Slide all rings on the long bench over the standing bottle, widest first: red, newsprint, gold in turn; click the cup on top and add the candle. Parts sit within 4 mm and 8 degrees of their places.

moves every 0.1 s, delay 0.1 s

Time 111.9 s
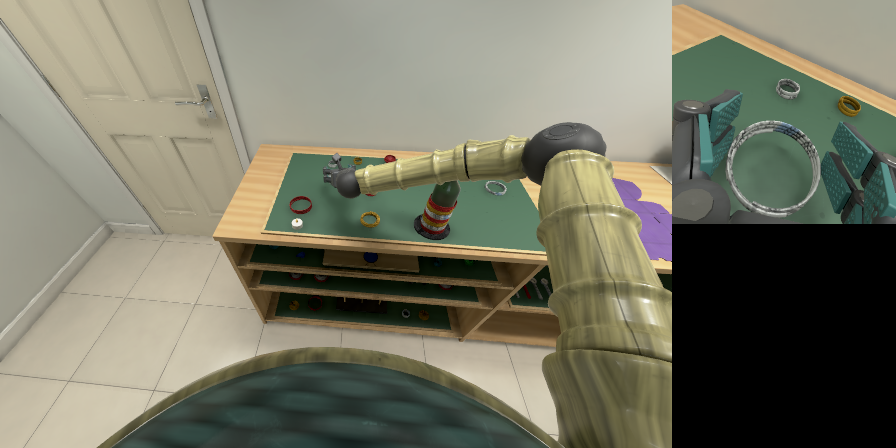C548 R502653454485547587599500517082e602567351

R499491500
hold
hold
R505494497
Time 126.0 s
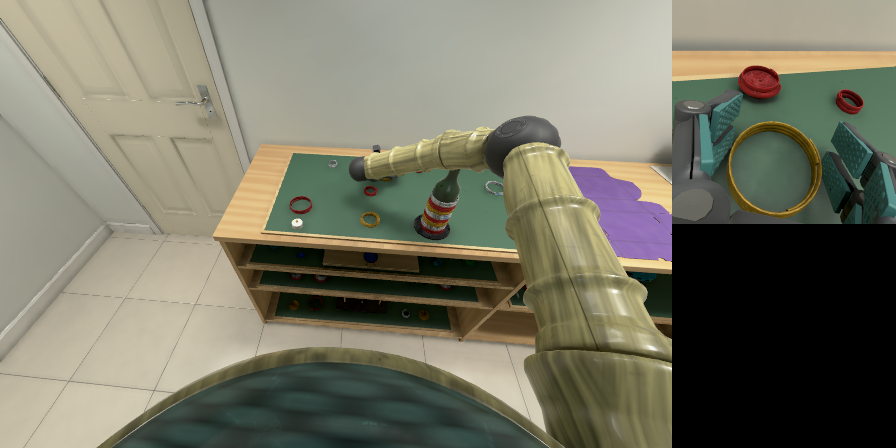C548 R553665473556547568578500437081e585569357

R500492500500500500503
R500483500
R500473499
R500469499
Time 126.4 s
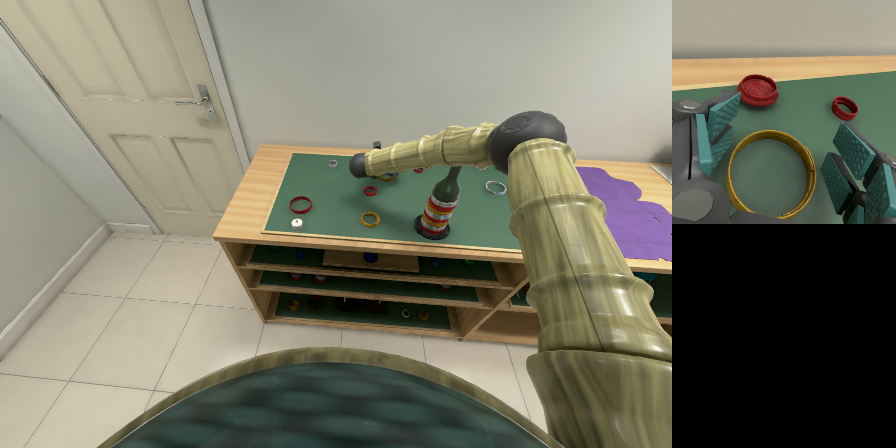C548 R554660473556547568578500437084e586567356

R499472500
R499481500
R499491500
hold
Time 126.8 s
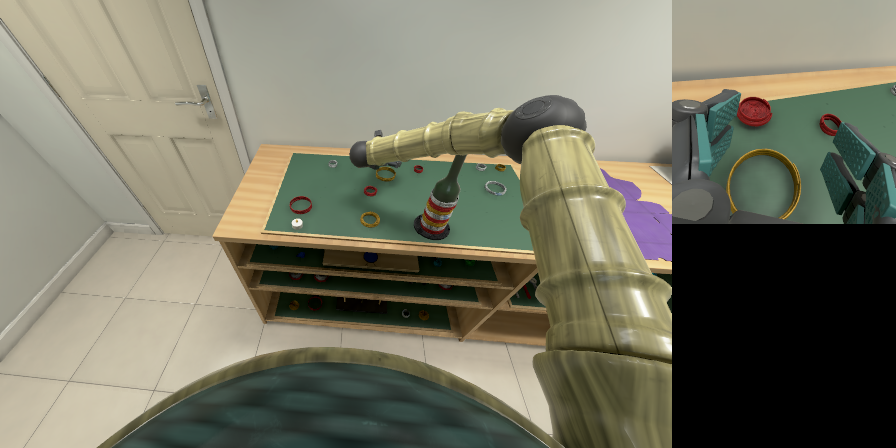C548 R553650472556547568578500437084e588560355

hold
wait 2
R500500500500500500520
hold
hold
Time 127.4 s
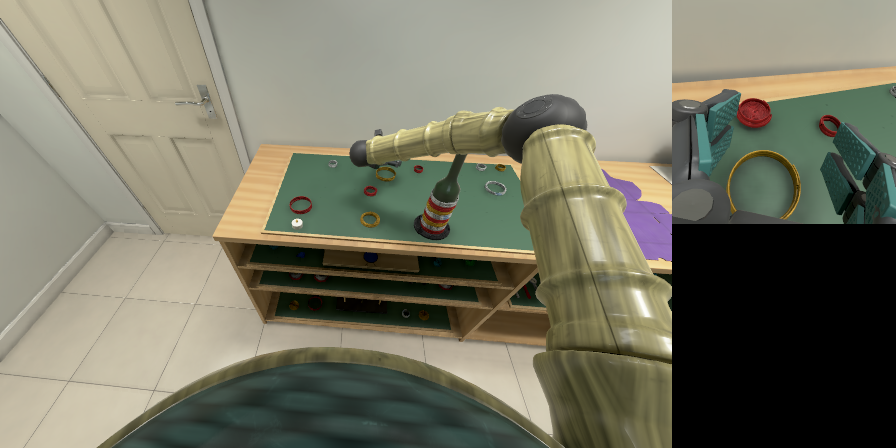C548 R553650473556547568578500437088e588560355

hold
hold
hold
R499503499
R499508498
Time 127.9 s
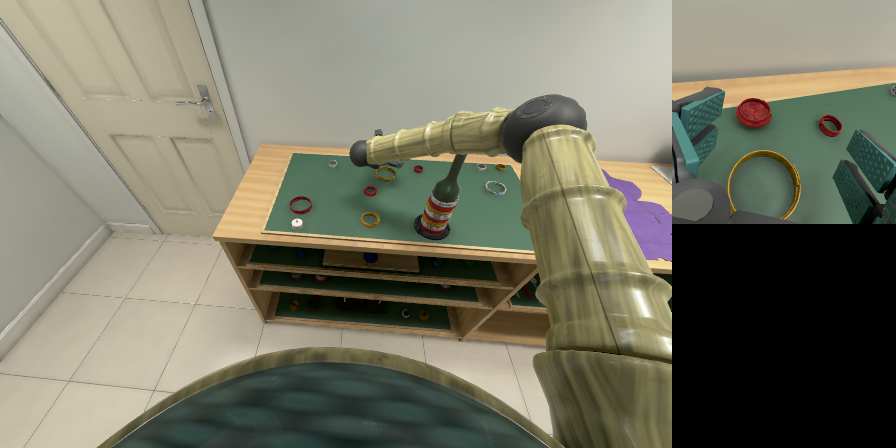C548 R553650473556547568578500437104e588560355

R499515497
R500521498
R500523500
R501522502
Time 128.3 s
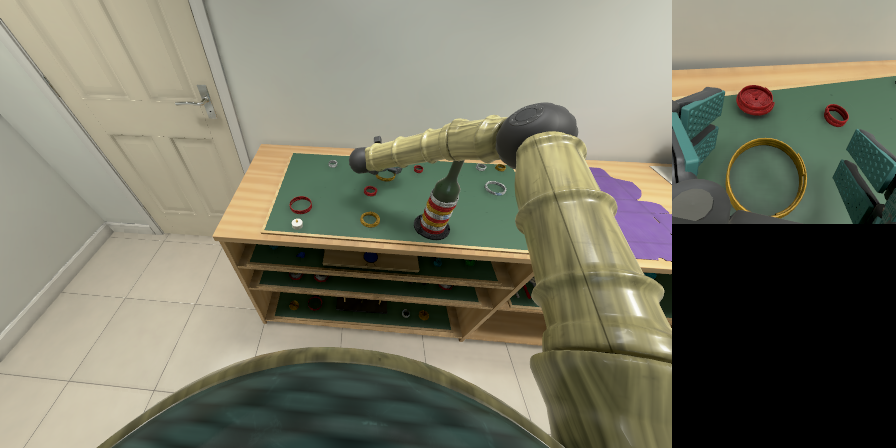C548 R553657472556547568577500437104e587563356

R502518502
R501514501
R500509500
hold
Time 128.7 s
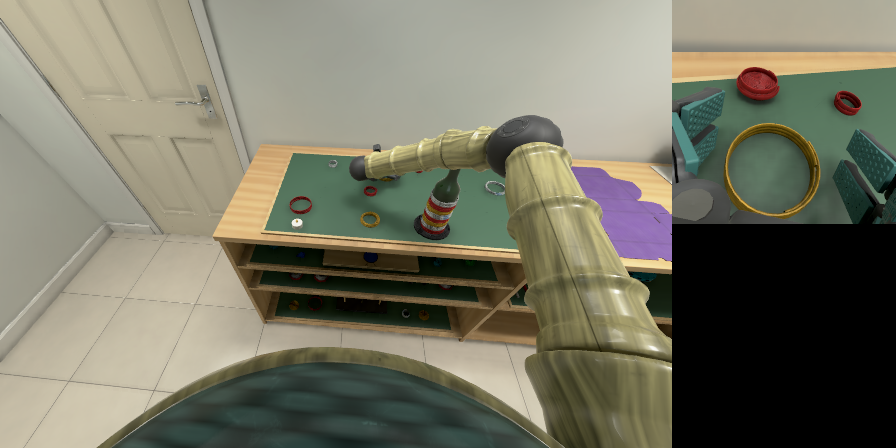C548 R554664472556547568578500437104e586569357

hold
R500499499500500500478
hold
R500500500
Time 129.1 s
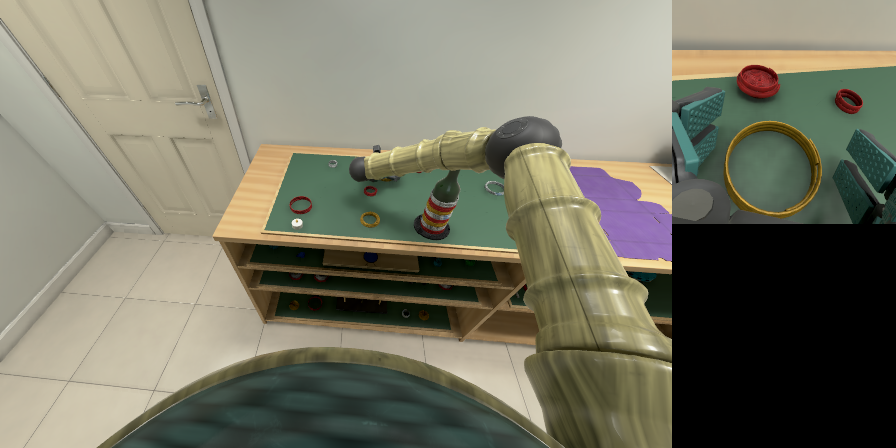C548 R554665472556547568578500437100e585570357

hold
hold
hold
R500498500
R500492500
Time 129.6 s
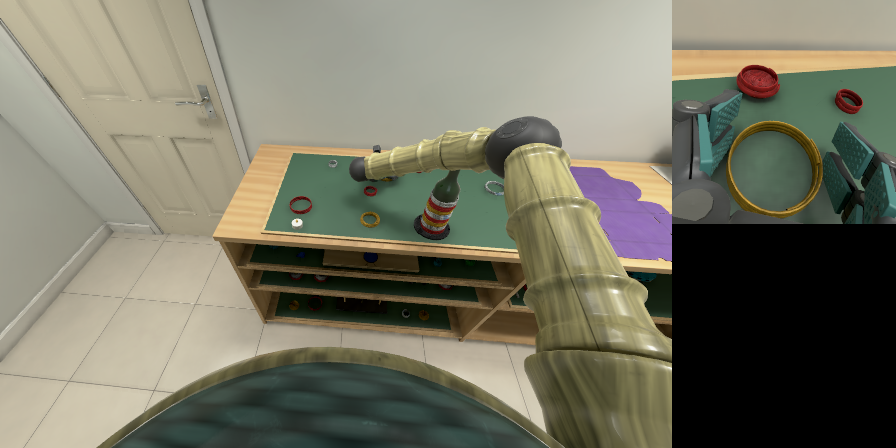C548 R554665472556547568578500437082e585570357

R500483500
R500473500
R500468499
R499473499
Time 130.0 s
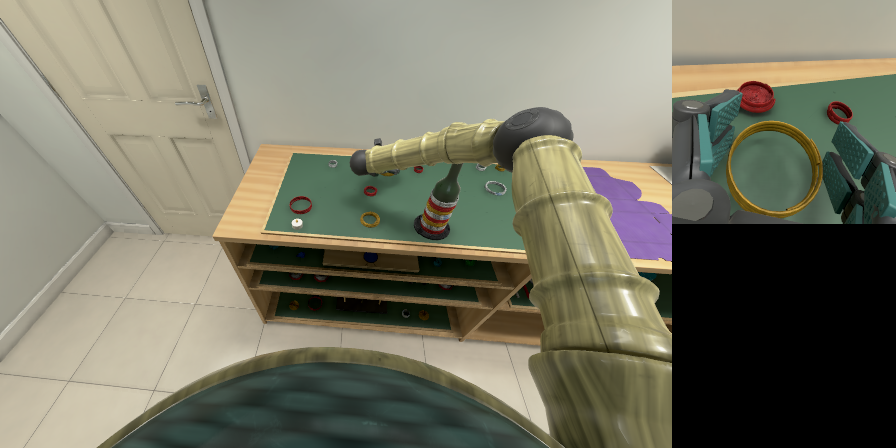C548 R554656472556547568578500437082e587565356

R499482500
R500492500
R500497501
hold
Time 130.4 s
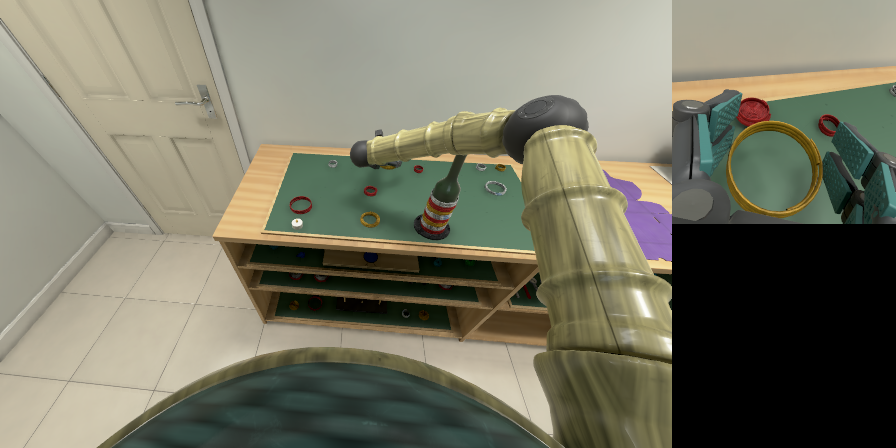C548 R554650472556547568578500437082e589560355

hold
R495495493
R490489485
R486479476501499500500
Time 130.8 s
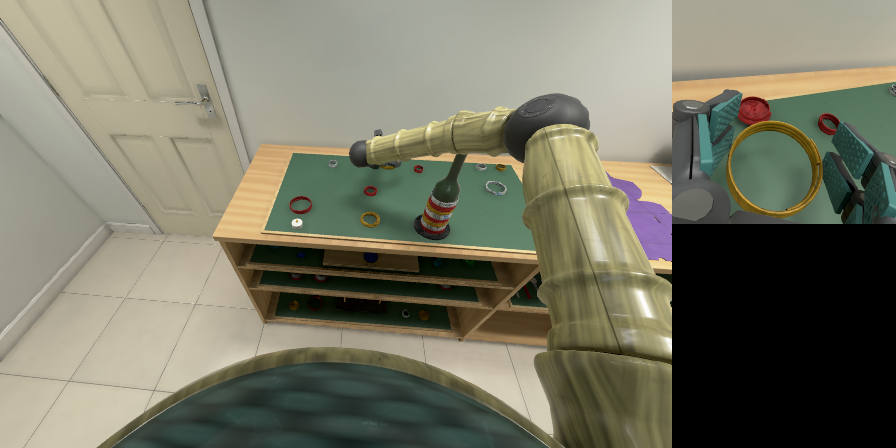C548 R552649470556547568578500437082e589559355

R485469469500497500500
R493460467500494500500
R504454469500492500500
R514452473500490500500
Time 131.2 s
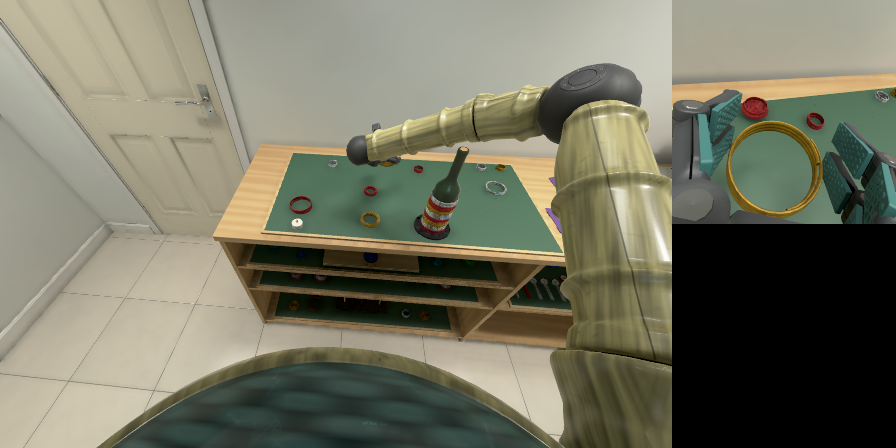C548 R549635458551547572582500442082e595547350

R519451476500489500500e542459467
R521451477500489500500
R520450477499488499500
R520450477499488499500
